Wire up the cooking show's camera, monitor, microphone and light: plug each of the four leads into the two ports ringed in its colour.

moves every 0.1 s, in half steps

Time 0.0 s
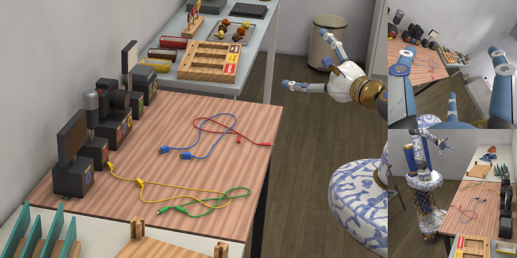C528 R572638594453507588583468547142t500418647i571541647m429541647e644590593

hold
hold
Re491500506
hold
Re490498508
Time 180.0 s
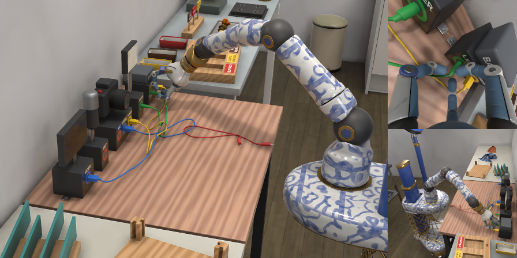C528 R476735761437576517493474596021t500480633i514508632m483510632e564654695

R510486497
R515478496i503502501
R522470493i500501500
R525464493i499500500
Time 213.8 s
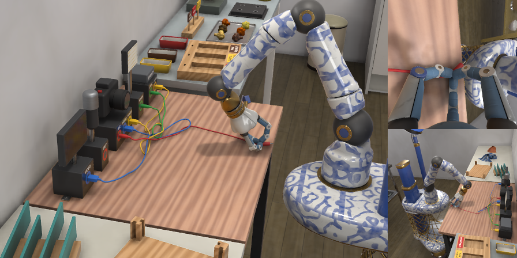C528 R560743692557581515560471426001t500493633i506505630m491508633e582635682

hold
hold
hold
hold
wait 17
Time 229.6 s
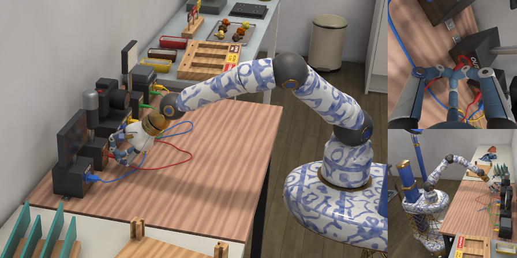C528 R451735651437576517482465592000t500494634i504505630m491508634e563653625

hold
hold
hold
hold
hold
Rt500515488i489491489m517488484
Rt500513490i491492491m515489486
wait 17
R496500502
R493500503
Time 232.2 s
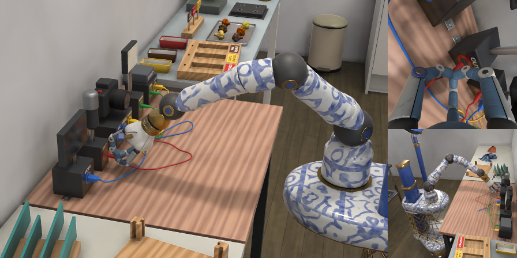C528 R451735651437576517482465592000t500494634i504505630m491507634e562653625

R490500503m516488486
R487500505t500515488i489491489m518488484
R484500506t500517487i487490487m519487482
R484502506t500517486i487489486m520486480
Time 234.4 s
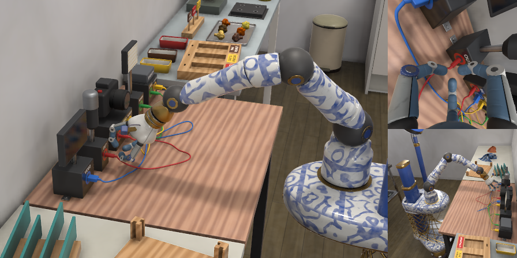C528 R454729651437575517482465592022t500481632i517510633m484509632e567649625

hold
hold
hold
R521480495499500494500
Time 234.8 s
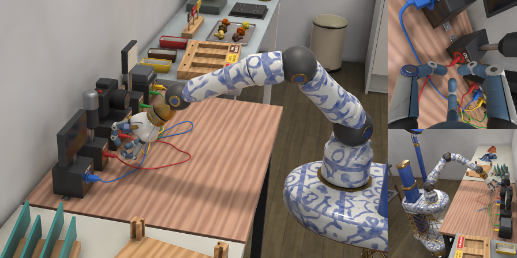C528 R455728651437576517482465592022t500481632i517509633m484509632e568648624

R544462489496502488500e532478489
R558452487492504480500e539476490
R559450485491504474500
R555452488491504474500
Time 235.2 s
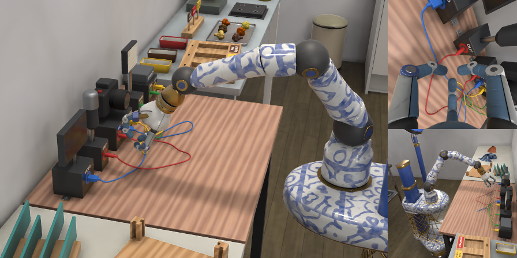C528 R466718648447584514480472594022t500481632i516509633m484509632e576643623

R551458490492504477500
R543462491494502484500
R535472493496502488500
R521484495
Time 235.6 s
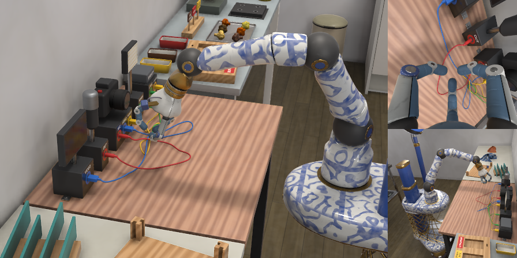C528 R476711645458590511478478595022t500481632i516509633m484509632e581639625

hold
hold
hold
R482502505503500510500
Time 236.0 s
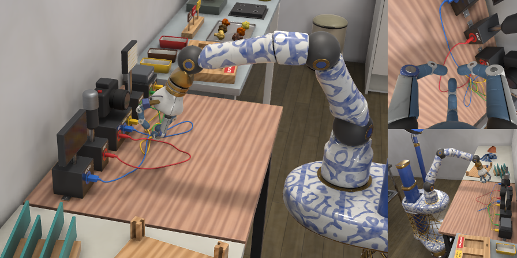C528 R476710645458590511479478595022t500481632i516509633m484509632e581639625

R463508511505500521500
R459520510508498530500
R464530509509498536500
R470532508510500539500
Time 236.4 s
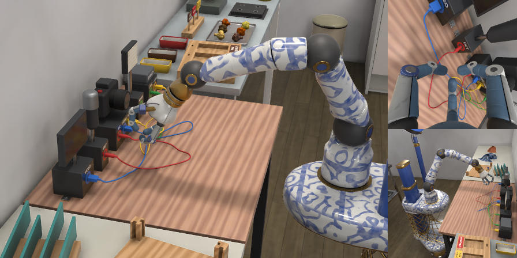C528 R467714647440578515484469594022t500481632i516509633m484509632e581639624

R470534508510500539500
R467538509509498533500
R466540510506498526500
R471534509504500515500
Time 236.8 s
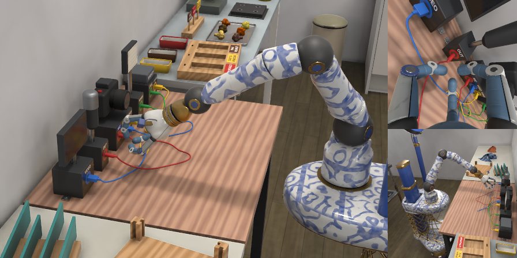C528 R460722650424563519491461592022t500481632i516509633m484509632e577641625

R477524505
R485514504
hold
hold
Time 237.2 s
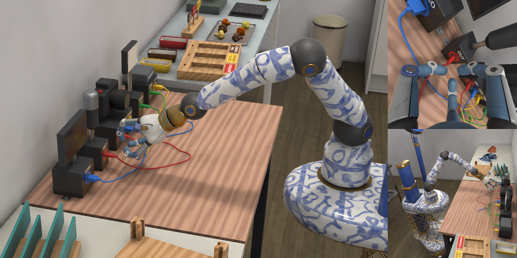C528 R457725650424562519491461591022t500481632i516509633m484509632e573643626

hold
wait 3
R485518504
R473534508
R470538508
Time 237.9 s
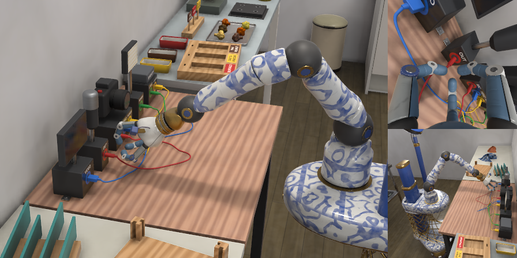C528 R454729651424562519491461591022t500481632i516509633m484509632e569646627

R478530507
R484524506
R488518504
R494510501
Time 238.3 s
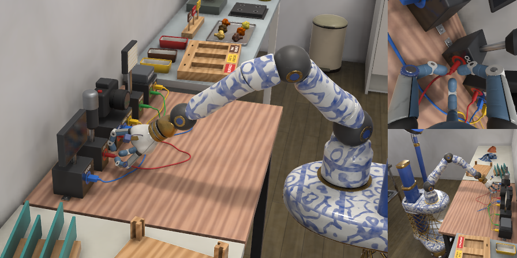C528 R450734652424562519491461591022t500481632i516509633m484509632e564649628

hold
hold
hold
Rt500505500i495497499m504498500
hold
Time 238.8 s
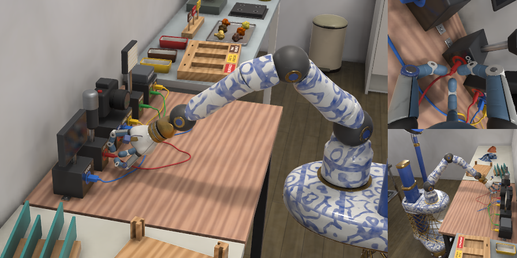C528 R450735652424562519491461592020t500482633i516509633m484509632e564649629

Ri495497500m504498500
Rt500504500i496498500m504498500
Rt500504500i496498500m504498500
Rt500505500i496498500m504498500
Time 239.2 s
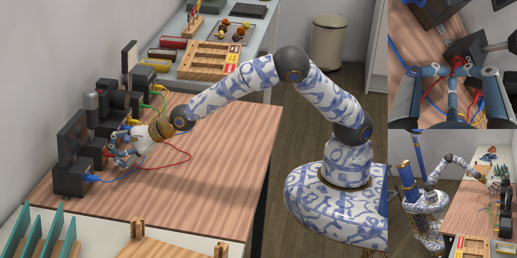C528 R450735652424562519491461592009t500487633i510506632m489506632e564649629

Rt500505499i496498500m504497500
Rt500505499i496498500m499500500
Rt500501499i496497500m499500500
Rt500505497i495497496m506496496
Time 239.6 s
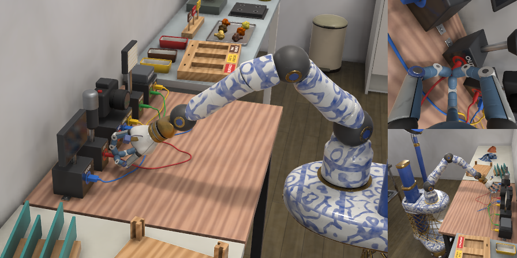C528 R450734652424562519491461592004t500489634i506504633m490506633e564649629

hold
hold
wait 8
R497500500
R494500501
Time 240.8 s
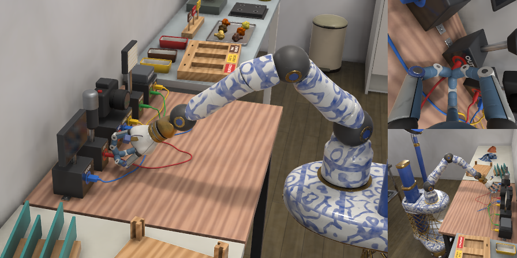C528 R450735652424562519491461592002t500490633i505503631m491505633e564649629

R492502501t500504497
R489502502t500505497i496498498m507496496
R486502502t500505496i495497497m507496495
R485502504t500506496m508495495
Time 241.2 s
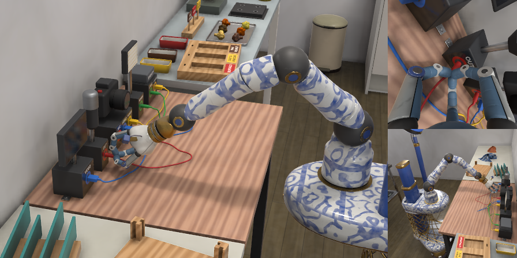C528 R449735652424562519491461592001t500490633i505503630m491505632e563650628

R485502504i494497497m509495494
Rt500507496i494497496m510495494
Rt500508496i493496496
Rt500508495i493496495m512494493
Rt500509495i492495495m512494492
Rt500509494i491495494m513494491
Rt500510494m514493491
R485502504i490494493m514493490
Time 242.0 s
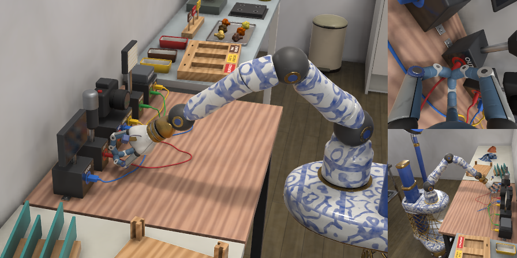C528 R449735652424562519491461592001t500490632i504502630m490505632e563650629

R479502505t500511493i490494492m515492489
R479504505i489494492
Rt500512492m516492488
Ri488493491m517491488
Rt500513492m518491487
Rt500513491i487492490m518491486
hold
Rt500514491i486492489m519490485
R484502506t500512492i488493491m517491487
R490500503t500504496i497498497m508496494
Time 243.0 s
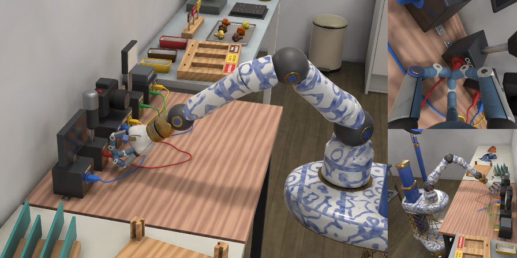C528 R449735652424562519491461592001t500490632i504502629m490505632e563650629

R493500503t500495499i508505502m498503499
R493500503t500491501i512507504m493505501
R496498502t500491502i512507504m492506502
Rm494504502
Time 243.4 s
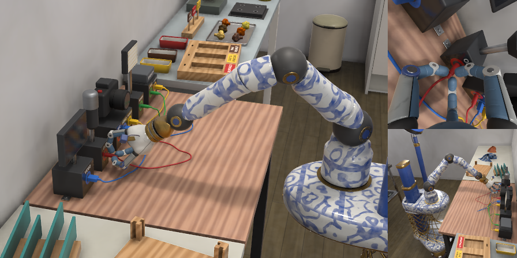C528 R448735653424562519491461592018t500482632i514508632m485508632e563650629

R506498499t500499500m498501500
R506498499
R510494497
R514486498
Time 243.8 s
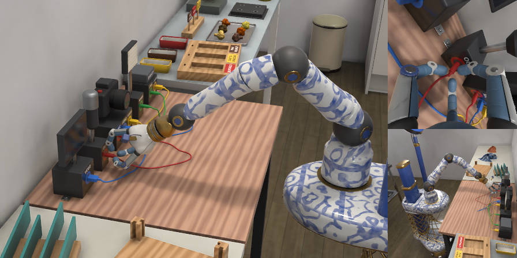C528 R449734652424562519491461592023t500481632i517510633m483510632e564649629

R521476495
R529470494
R526474494
R514486498
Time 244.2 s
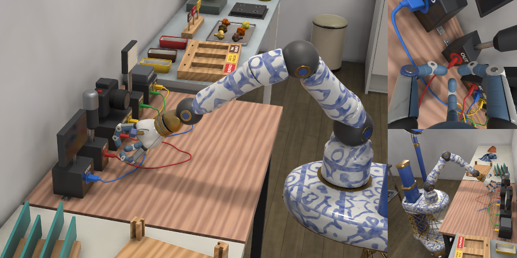C528 R455728651423562519491461591023t500481632i517510633m483509632e570645627

R502498501500500500500
hold
R500500500
R514488498497500493500
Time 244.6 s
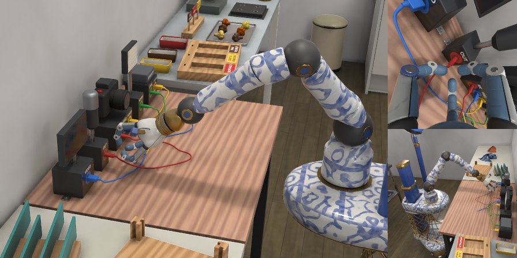C528 R455728651423562519491461591023t500481632i517510633m483509632e570645627

R536468491495500482500
R551456487494500471500
R549456486493500465500
R546458491491500464500
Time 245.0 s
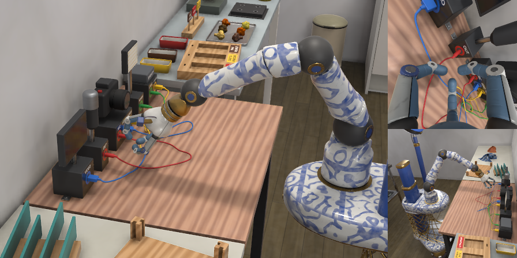C528 R464721648436575516484467593023t500481632i517510633m483509632e578641624

R547456489490500461500
R549458490493502465500
R546460491494502471500
R535470493495500482500
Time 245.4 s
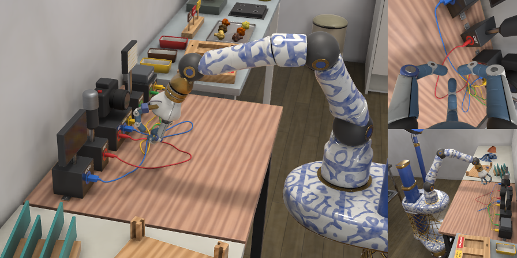C528 R475712646455589511478477595023t500481632i517510633m483509632e581638626

R517486497499500492500
hold
hold
hold
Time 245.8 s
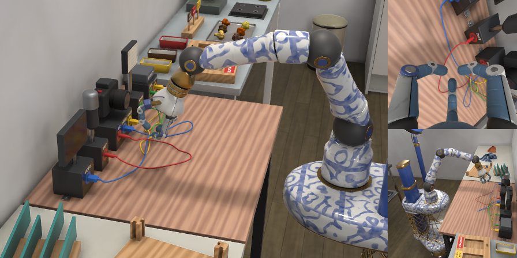C528 R477711645459590510477479595023t500481632i517510633m483509632e582638626

hold
hold
hold
hold
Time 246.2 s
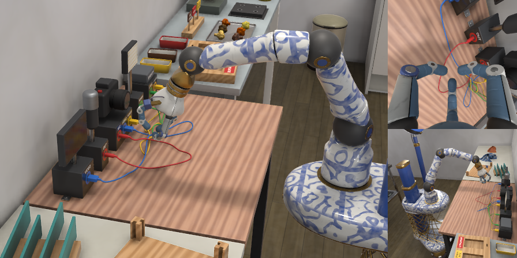C528 R477711646459590510477479595023t500481632i517510633m483509632e582638626

hold
hold
hold
hold
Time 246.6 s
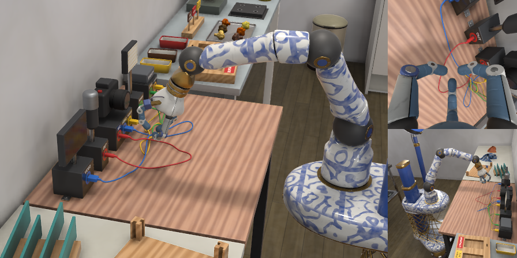C528 R477711646459590511477479595023t500481632i517510633m483509632e582638626

done
